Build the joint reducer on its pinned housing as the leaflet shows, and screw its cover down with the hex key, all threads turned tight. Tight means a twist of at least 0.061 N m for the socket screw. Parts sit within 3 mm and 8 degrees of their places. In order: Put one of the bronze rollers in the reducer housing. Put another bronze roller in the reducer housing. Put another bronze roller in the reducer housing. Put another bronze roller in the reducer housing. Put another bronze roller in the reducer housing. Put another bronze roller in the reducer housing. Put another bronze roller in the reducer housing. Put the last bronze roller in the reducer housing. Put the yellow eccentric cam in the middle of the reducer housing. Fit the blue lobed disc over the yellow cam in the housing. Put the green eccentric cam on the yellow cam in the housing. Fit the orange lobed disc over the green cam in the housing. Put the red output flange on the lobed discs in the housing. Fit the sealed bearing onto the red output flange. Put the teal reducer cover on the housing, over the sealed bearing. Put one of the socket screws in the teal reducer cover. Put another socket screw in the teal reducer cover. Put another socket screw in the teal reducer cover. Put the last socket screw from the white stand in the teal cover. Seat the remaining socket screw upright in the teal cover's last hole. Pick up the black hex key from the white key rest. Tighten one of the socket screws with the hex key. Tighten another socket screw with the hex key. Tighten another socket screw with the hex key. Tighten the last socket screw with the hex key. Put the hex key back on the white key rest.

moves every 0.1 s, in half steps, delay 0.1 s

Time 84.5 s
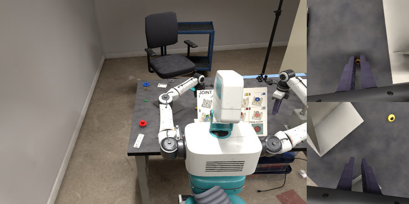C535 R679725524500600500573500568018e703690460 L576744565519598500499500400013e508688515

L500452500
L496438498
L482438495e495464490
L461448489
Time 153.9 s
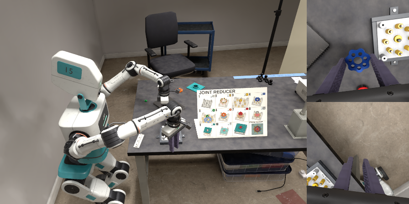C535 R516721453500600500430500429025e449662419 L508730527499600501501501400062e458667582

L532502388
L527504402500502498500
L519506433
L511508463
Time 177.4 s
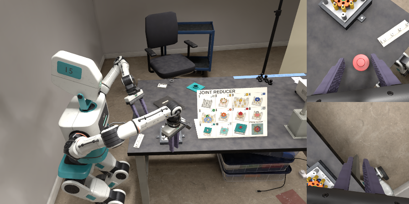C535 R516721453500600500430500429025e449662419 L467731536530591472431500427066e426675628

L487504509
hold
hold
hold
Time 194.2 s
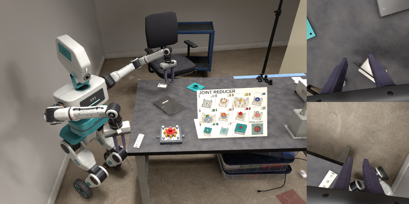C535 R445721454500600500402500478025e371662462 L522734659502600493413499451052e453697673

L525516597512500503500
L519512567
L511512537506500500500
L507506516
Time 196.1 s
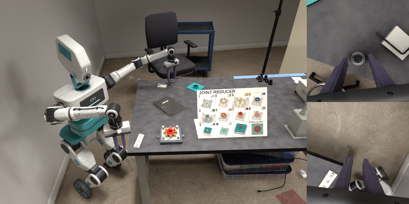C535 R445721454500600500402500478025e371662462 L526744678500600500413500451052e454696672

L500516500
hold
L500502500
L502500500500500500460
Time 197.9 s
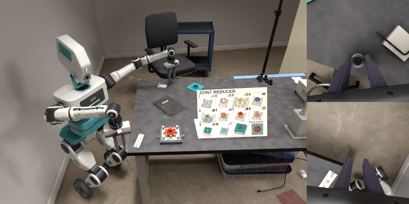C535 R445721454500600500402500478025e371662462 L526742677500600500413500451035e455695671

L489450455
L483464423500502502500
L477482399500504502500
L472492382
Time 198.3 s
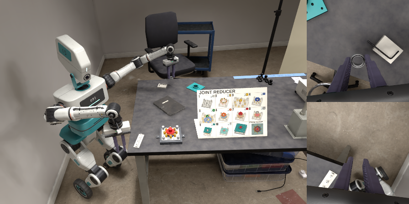C535 R445721454500600500402500478025e371662462 L524732665500600500412501452035e455694671

L471496376498504502500e502492496
L471496376498504502500e509484487
L471494376e513478481
L471494374498504502500
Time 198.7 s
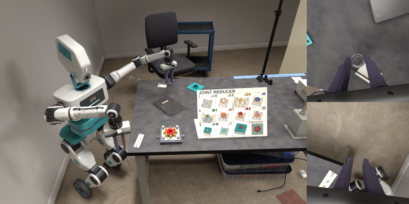C535 R445721454500600500402500478025e371662462 L518731638500600501411501454035e456691668

L471492374
L471492376496504500500
L473492376496504500500
L473492374e528460442
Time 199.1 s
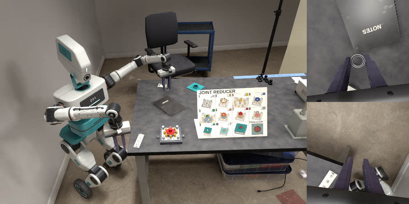C535 R445721454500600500402500478025e371662462 L512729611501600501410501457035e462685659

L473492374498504502500e526456434
L471490376498504500500
L471492376498504500500
L471492376
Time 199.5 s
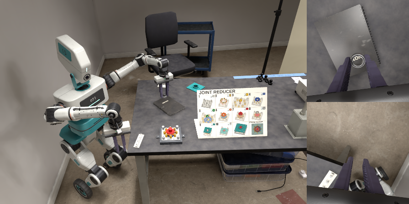C535 R445721454500600500402500478025e371662462 L506727583500600501409500459035e468676642

L473492376498502500500e516470407
L473490378498504500500e509472403
L474490384498504500500e503478404
L477492393e500486408
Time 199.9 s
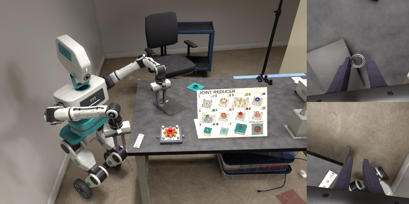C535 R445721454500600500402500478025e371662462 L500725556499600501408500462035e471670620

L484494419498502498500e497492430
L488498449e497496456
L494498478
hold
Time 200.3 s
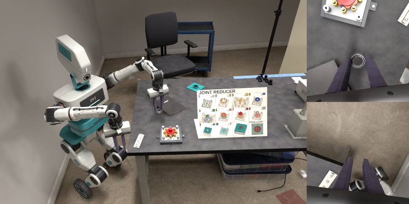C535 R445721454500600500402500478025e371662462 L497724540500600500407500463035e470669609

hold
L500500500
hold
hold
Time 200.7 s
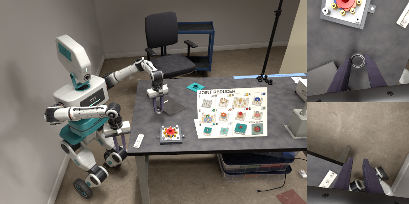C535 R445721454500600500402500478025e371662462 L497724540500600500407500463035e470669609

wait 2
B504500497
B516500489
B532499479
R502504496 L502504496502500502500 B545499471
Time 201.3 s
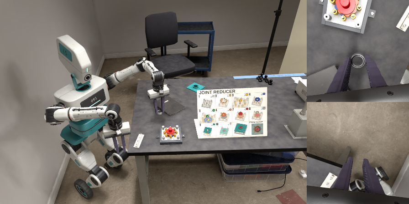C535 R447721448500600500402500481025e373662457 L501723532501600499406500466035e477669602

B550499468
L500500498 B546499469
B536499476
B521499486
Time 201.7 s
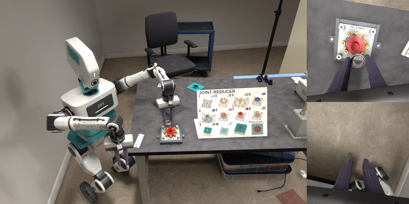C535 R451721427500600500400500490025e378662444 L513724506499600501403500474035e495669578

L498498504
hold
R500498502
hold
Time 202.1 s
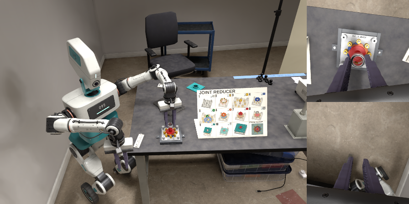C535 R451721426500600500400500491025e379662443 L513724505500600500403500475035e497669577

hold
hold
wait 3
L500502500
L502506498
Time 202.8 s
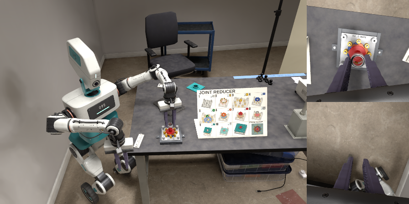C535 R451721426500600500400500491025e379662443 L513724505500600500403500475035e497670576

L504508498
L502514498
L500520500
L500522500
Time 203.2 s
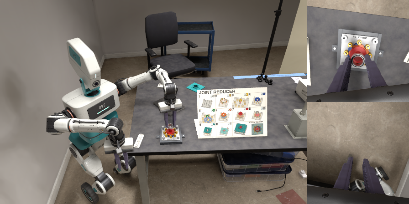C535 R451721426500600500400500491025e379662443 L514727504500600500403500475035e497671576

L500520498
L502518500
L502518500
L500516500
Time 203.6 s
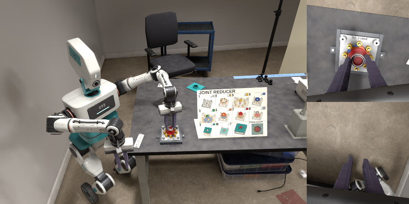C535 R451721426500600500400500491025e379662443 L514731504500600500403500475035e498673577

L500514500
L500510500
L500506500500500500510
L500504500500500500505
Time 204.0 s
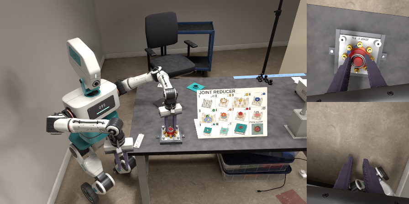C535 R451721426500600500400500491025e379662443 L514734504500600500403500475035e499674577

hold
hold
hold
hold
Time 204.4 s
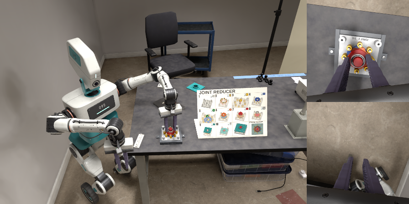C535 R451721426500600500400500491025e379662443 L514734504500600500403500475040e499674577

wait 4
L498500500
hold
hold
hold
L500486502
L502474506500498500500
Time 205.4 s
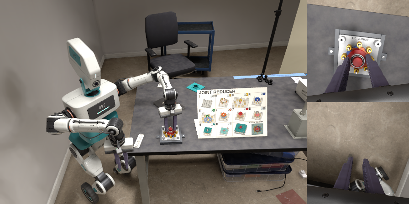C535 R451721426500600500400500491025e379662443 L514733504500600500403500475040e499674577

L509466521498490498500
L521466545498482498526e499482544
L535478576496470498500e503490574
L545494597494460498500e507506600
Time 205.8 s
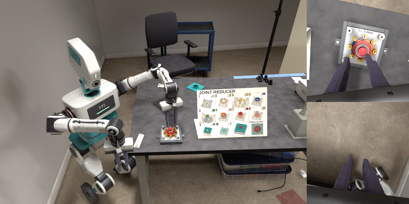C535 R451721426500600500400500491025e379662443 L518727514501600498408501462044e499671587

L552502611494454498500e503516608
L554502615496452496500e497520604
L554502617496452496500e491524599
L552502617498452496500
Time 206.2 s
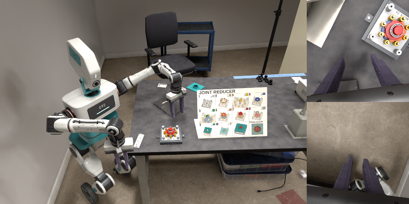C535 R451721426500600500400500491025e379662443 L530727539505600494427500431066e498675611

L552500617498452496500
L554500617498454494500
L554500617498454494500
L554498617500452494500e478530556
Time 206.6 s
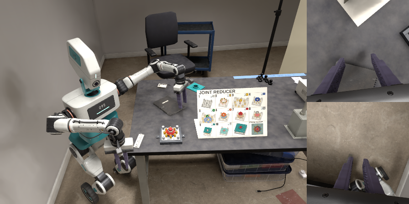C535 R451721426500600500400500491025e379662443 L542727565511599494457499410066e494684629

L556498618500452494500e477524548
L556498618501452492500
L554500619501452492500
L554500619501452492500
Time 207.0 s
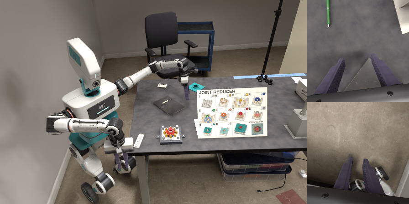C535 R451721426500600500400500491025e379662443 L554727592518598498493499400066e490691638

L554498621501452492500
L554498621504452494500
L556498620506452494500
L556498620505452492500
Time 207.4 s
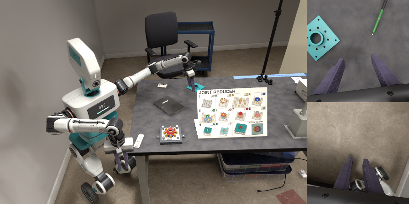C535 R451721426500600500400500491025e379662443 L565727619521598506530500405066e488694640

L554496621505452492500e505482488
L552498619505454492500e511470479
L547504605505458492500
L540516585506466494500
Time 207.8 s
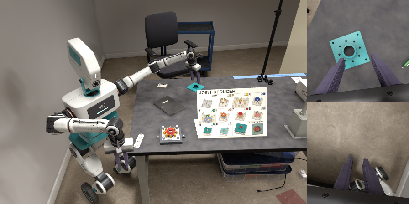C535 R451721426500600500400500491025e379662443 L576728644521596516561499421066e491689636

L528530554506480496500
L516538527504490498500
L509534509
L504524500502500498500
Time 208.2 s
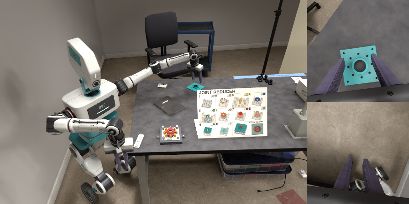C535 R451721426500600500400500491025e379662443 L579736652520596520569500428066e493690633

L502512498
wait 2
L500500500
hold
L498502498
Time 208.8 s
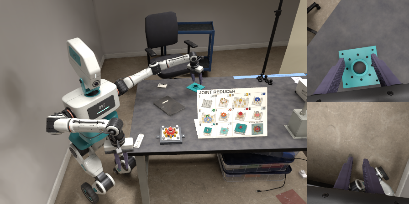C535 R451721426500600500400500491025e379662443 L579737652521596520569500427066e492691634

L493504492
L489512489
L485520487
L485524489
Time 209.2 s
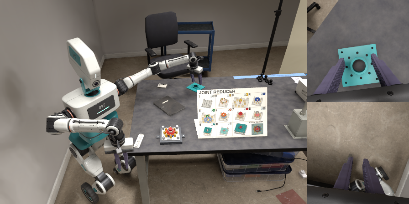C535 R451721426500600500400500491025e379662443 L578739650521596521569500427066e490694638

L491528493
L496524496
L498516498
L500508500
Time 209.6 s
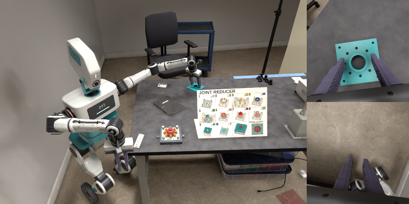C535 R451721426500600500400500491025e379662443 L576744649521596521569500427066e489697641

hold
hold
hold
L500500500500500500460
L500500500500500500460
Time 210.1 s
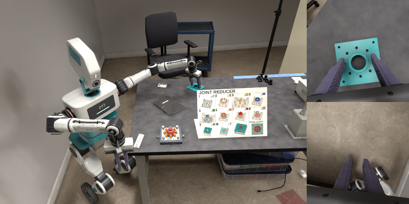C535 R451721426500600500400500491025e379662443 L576745649521596520569500427066e489697641

L500502500500500500460
L500502500500500500460
L500502500500500500490
L500502500500500500490
L500502500500500500490
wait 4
L500488500
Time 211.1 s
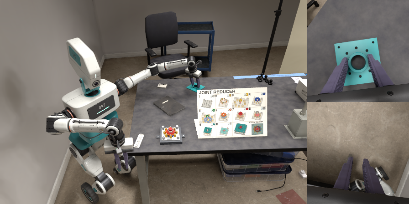C535 R451721426500600500400500491025e379662443 L576745649521596520569500427050e489697641

L500474500
L500448498
L500428496
L497424490
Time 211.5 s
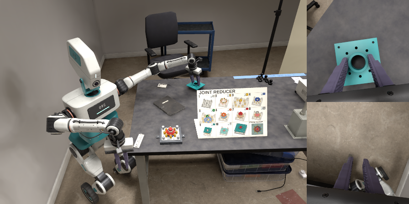C535 R451721426500600500400500491025e379662443 L576735649521596520569500427050e490693638

L492430478502504500500e503468486
L483450451502508500500e492484503
L471472422500512500500
L463492402500514500500
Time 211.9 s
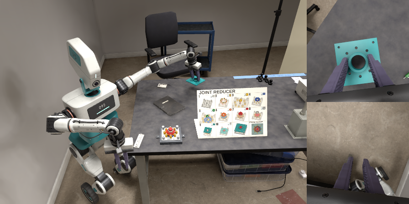C535 R451721426500600500400500491025e379662443 L572724638523595520564500424050e489690638

L460500388498516500500
L456504383498518502500
L456504381498520502500
L456504379498520502500e507486487
